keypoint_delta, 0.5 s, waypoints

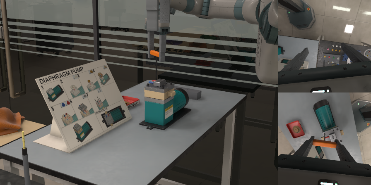R 76 354 1665, 0 100 0, 49 0 -87, 79. L 46 108 903, 0 100 0, -25 0 -97, 128. Base. Camera 640, 0 30 96, 100 0 0

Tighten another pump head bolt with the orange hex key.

R500503500521500498478500501 L500500500500500500500500500 B500500500
